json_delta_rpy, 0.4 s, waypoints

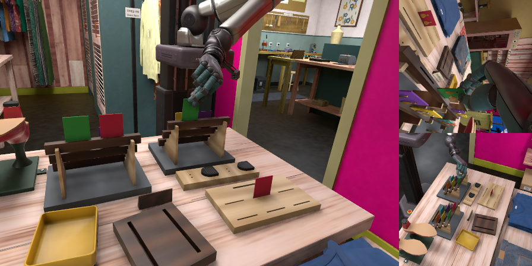R 496 -246 193, -1 -70 -71, 98 -14 13, 0, tips 15 39 124, 24 51 125, 7 53 125, -10 43 56, -22 42 51. Base. Camera 1051 -581 355, -78 51 -36, 52 85 6

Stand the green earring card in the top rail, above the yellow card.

{"arm": {"position": {"x": 0.6, "y": -3.9, "z": -7.8}, "rotation": {"roll": 3.5, "pitch": 1.9, "yaw": 0.1}, "thumb": {"thumb_x": 2.8, "thumb_y": 11.1, "thumb_z": -3.5}, "index": {"index_x": -2.0, "index_y": -6.8, "index_z": -2.7}, "middle": {"middle_x": -0.8, "middle_y": -4.3, "middle_z": -2.6}, "ring": {"ring_x": -0.1, "ring_y": 0.2, "ring_z": -0.1}, "little": {"little_x": 0.3, "little_y": 0.0, "little_z": -0.1}}, "base": {"forward": -0.1, "left": 0.0, "turn_left": 0.0}}
